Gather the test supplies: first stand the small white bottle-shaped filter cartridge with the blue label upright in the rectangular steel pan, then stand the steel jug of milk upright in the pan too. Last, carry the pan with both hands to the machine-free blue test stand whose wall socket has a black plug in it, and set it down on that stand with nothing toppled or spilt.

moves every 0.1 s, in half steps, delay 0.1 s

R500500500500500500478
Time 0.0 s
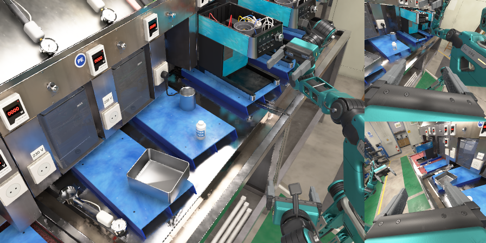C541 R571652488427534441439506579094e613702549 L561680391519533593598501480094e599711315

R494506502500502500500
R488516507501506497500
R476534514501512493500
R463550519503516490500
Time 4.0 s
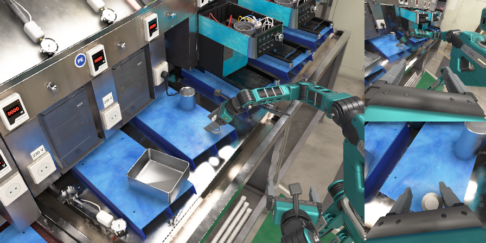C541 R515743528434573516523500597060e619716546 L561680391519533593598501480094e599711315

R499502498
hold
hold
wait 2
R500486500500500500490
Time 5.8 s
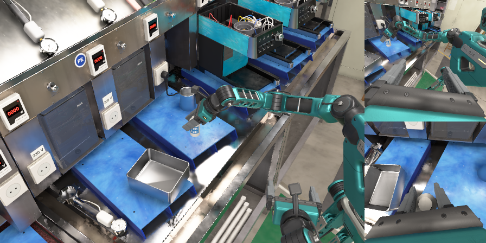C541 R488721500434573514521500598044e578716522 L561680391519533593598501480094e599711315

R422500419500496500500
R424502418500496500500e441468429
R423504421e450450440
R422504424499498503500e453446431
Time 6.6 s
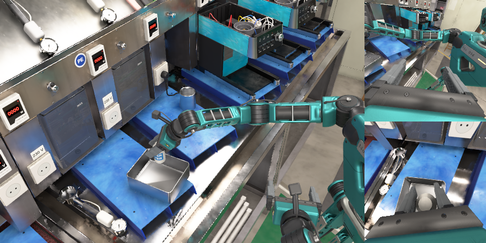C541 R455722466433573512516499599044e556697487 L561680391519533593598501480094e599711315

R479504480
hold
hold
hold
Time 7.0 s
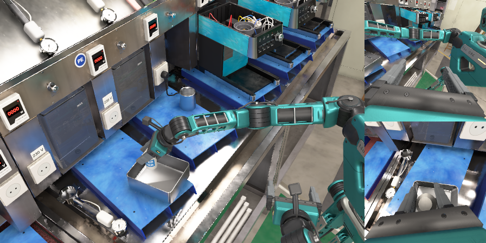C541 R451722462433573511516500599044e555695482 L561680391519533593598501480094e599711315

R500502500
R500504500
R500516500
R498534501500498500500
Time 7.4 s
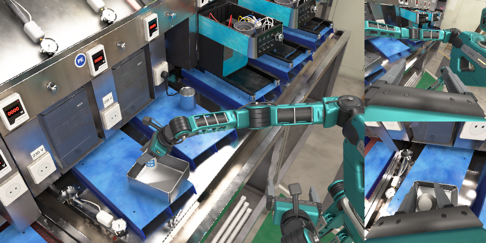C541 R451723462433573511516500599044e555695482 L561680391519533593598501480094e599711315

R498558501
R500574500e504526505
R499568498
R500550500
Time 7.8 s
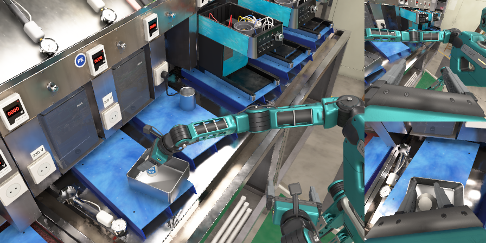C541 R451736462433573511515500599044e556701482 L561679391519533593598501480094e599711315

R501534497
R500520500500500500511
R500510500
hold
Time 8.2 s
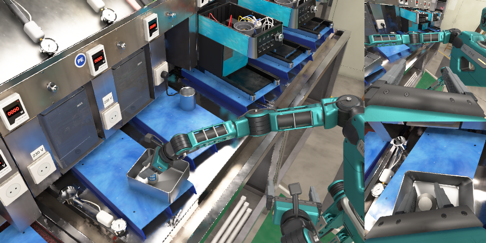C541 R450742462433573511515500599049e557703481 L561680391519533593598501480094e599711315

hold
hold
hold
R506488498
R514470497
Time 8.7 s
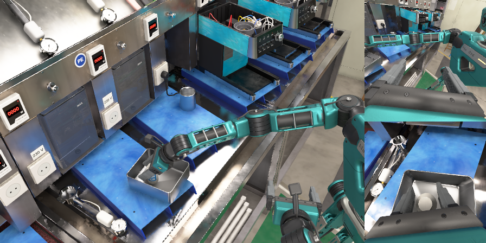C541 R451742462433573511515500599055e557703482 L561680391519533593598501480094e599711315

R527446498
R537428500500500500538
R545426521500502500500
R551436546500504500500
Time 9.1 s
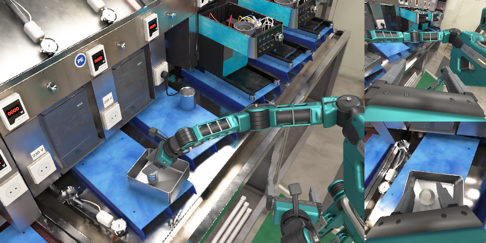C541 R457730462432573511515500599060e558701494 L561680391519533593598501480094e599711315

R549464573500508500500
R545490592500510500500
R545502601500510500500
R543500601500510500500
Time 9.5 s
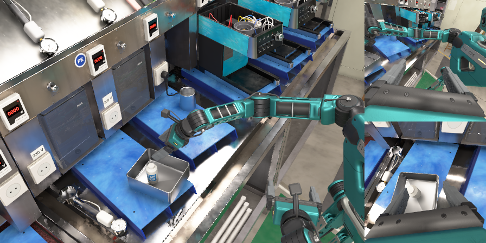C541 R468723478433572515521500598093e565702512 L561680391519533593598501480094e599711315

R542500599500510500500
R542502599500510500500
R544502599499510498500
R544500599500510500500
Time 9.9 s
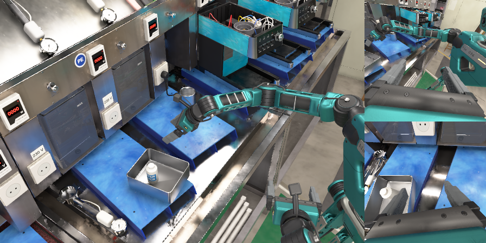C541 R477723500434572520528500596093e576702527 L561680391519533593598501480094e599711315

R544502599500510500500
R544502599500510500500
R542500599500508500500
R542500599500508500500
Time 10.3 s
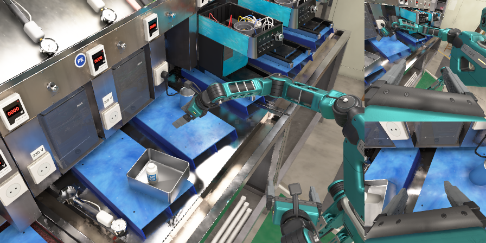C541 R487724522435572524535500594093e590699540 L561680391519533593598501480094e599711315

R544500599500510500500
R543502597500510500500
R544502599500510500500
R544500599502510499500
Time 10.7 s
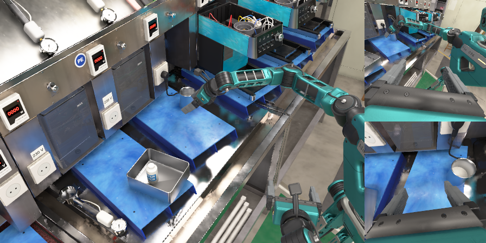C541 R496724543437572529542500591093e603693547 L561680391519533593598501480094e599711315

R541500591502510499500
R537500582500508500500
R528502564500506500500
R518500540500504500500
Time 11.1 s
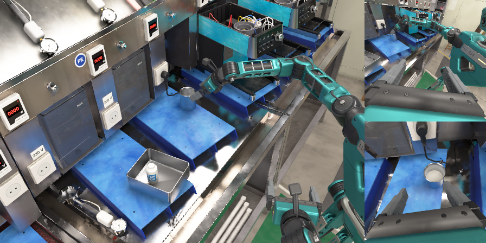C541 R505724563439572533548500588093e613687550 L561680391519533593598501480094e599711315

R507500519
R502500506
hold
hold
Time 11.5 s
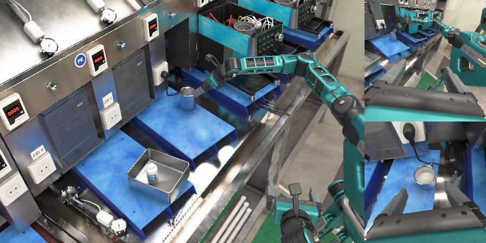C541 R507724566439572534549500587093e614686551 L561680391519533593598501480094e599711315

R493508503
R484520509
R472536516
R461548522
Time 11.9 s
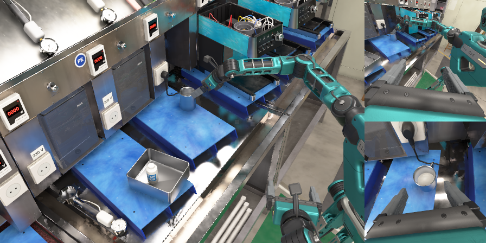C541 R503728568439572534549500587093e610689550 L561680391519533593598501480094e599711315

R455554527
R455556527
R460548523
R464540519
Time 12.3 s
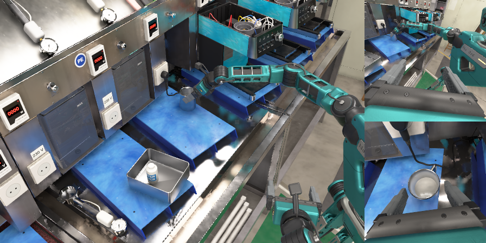C541 R495739573440572534548500587093e602696547 L561680391519533593598501480094e599711315

R474528515
R484520509
R493510505
hold
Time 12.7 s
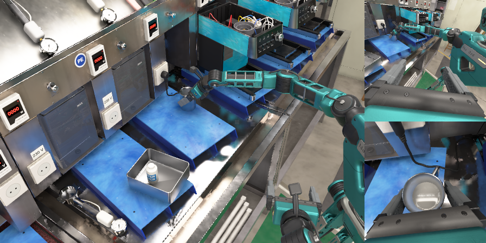C541 R490745576439572534548500587093e595701542 L561680391519533593598501480094e599711315

hold
R500498500500500500460
R500500500500500500460
R498500501500500500460
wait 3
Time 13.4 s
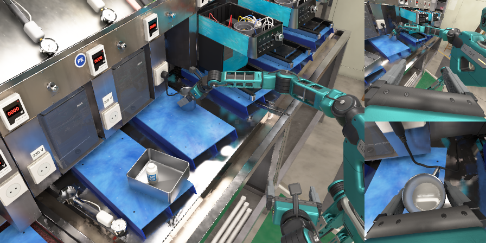C541 R489744576439572534548500587092e595701542 L561680391519533593598501480094e599711315

R500500500500500500460
R500500500500500500460
R500500500500500500490
R501500502500500500490
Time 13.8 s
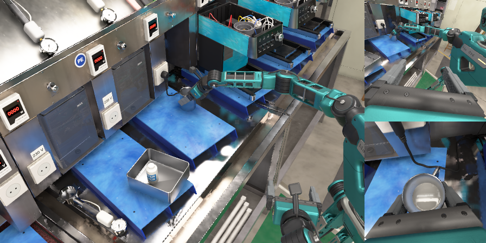C541 R489744576439572534548500587076e595701542 L561680391519533593598501480094e599711315

R501500502500500500490
hold
hold
R500500500
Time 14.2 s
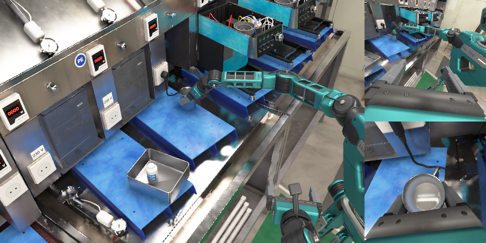C541 R489744576439572533548500588076e595701542 L561680391519533593598501480094e599711315

hold
hold
R500490500 L493504503502498495500
R500478500e501486504 L483506507504494490500
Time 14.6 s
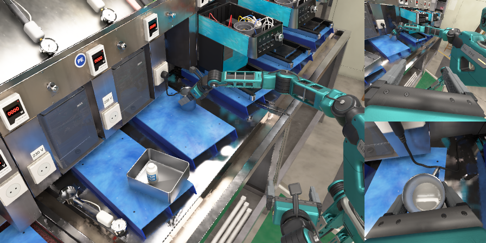C541 R489744576439572533548500587076e595701542 L561680391519533593598501480094e599711315

R498456494 L474510510504492483500
R497440482 L469512515504488479500
R495434455 L460516518507486475500
R490436431500498500500 L454520519510484472500
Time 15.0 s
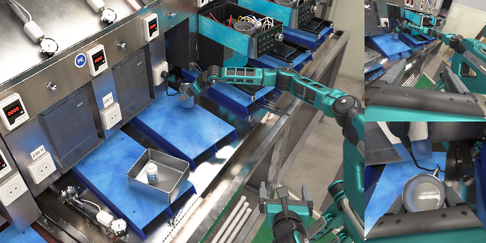C541 R489735573439572534549500587076e595697543 L555682394516526595598487487094e598714317

R485444415 L452520519510484470500
R484452405500496500500 L452520519509482468500
R484460401 L452518519509482468500
R484464401 L452518519510482470500
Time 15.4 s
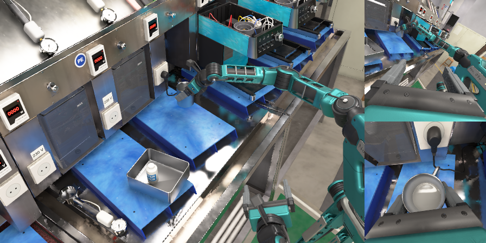C541 R486723554439572533547500588076e591697541 L544686399509516598594465497094e596717321

R483472399500496500500 L450520520510482470500
R482478397 L450522520510484470500
R484484396500496500500 L449520518510484470500
R484490396 L449520518510482470500
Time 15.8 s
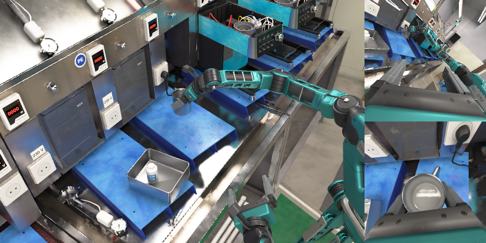C541 R482718532438572531545500589076e583698535 L533691403499508600583445505094e594720325

R484494396501496502500 L452520519509482468500
R484498395 L452520519511482468500
R484502395500496500500 L449520518510482470500
R482502397 L449522518510484470500
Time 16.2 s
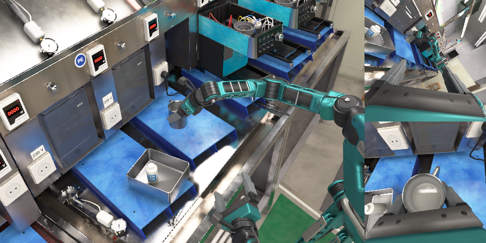C541 R479717509437572530543500590076e574700525 L522695408487502599566426510094e593721329

R482502397498496501500 L449520518510484470500
R484500395 L449522518510482470500
R484500396500496500500 L451520518510482470500
R486500396 L451522518509482468500
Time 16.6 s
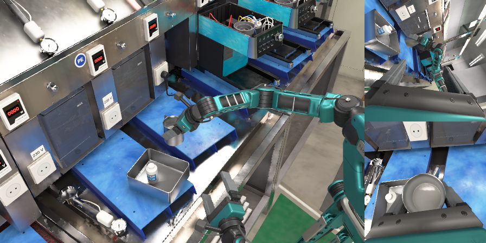C541 R475718486436572528541500591076e565701512 L511700412475499597546412511094e590722334

R484500396500496500500 L449522518509482468500
R484500401 L449522518510484470500
R487502415e477482436 L451522518510484470500
R491500430501498502500e483474453 L451522518510482470500
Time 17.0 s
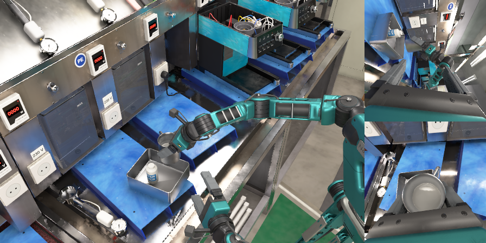C541 R471719464436572527539500592076e558699496 L499705416463500593523403509094e587720340

R494498453e489480468 L457520515507484474500
R497498471 L464518512506488478500
R499498487 L471514509506490483500
R500498496 L481508507504492488500
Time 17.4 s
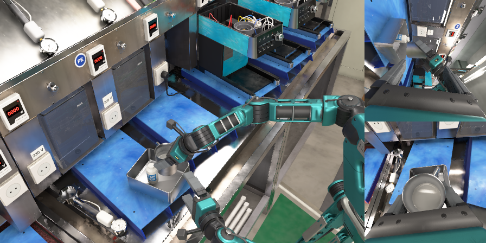C541 R470719455436572527538500593076e557696491 L490709419454502589503400504094e584718345

L490504502501496493500
hold
L500500500
hold
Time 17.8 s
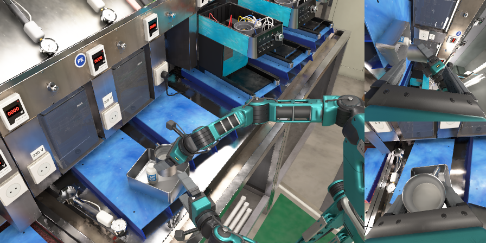C541 R470719455436572527538500593076e557696491 L488710419452503588498400503094e583718346

R500500500
R500508500
R502520499
R503542501
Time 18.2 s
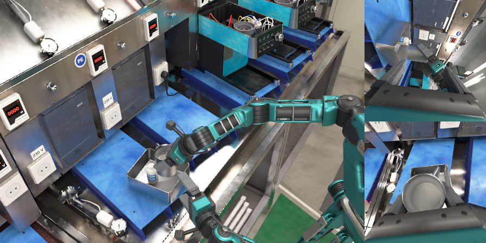C541 R470720455436572527538500593076e557697491 L488710420452503588499400503094e583718346

R501560502
R500572500
R500572500500498500500e505518507
R502560499e502510506
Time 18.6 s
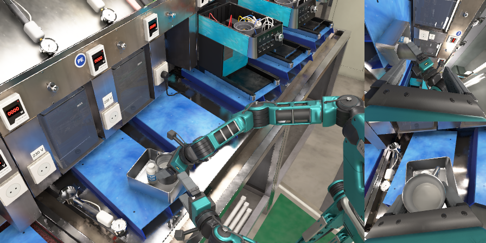C541 R470734455435572526538500593076e558703492 L488710420452503588498400503094e583718346

R501540502
R502526499
R502518499500500500515
hold
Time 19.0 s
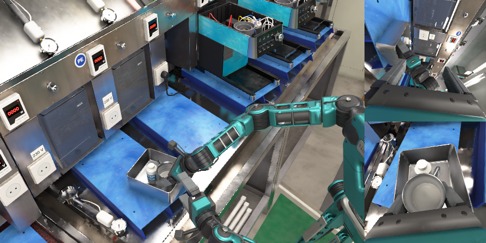C541 R470743455435572526537500593076e559705492 L488710419452503588498400503094e583718346

R502502499
hold
R500502500
hold
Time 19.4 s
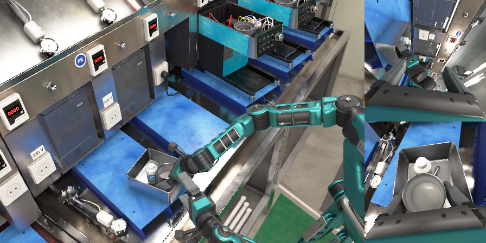C541 R470744455435572526537500593091e559705492 L488710419452503588499400503094e583718346

hold
hold
R504490499
R509474496
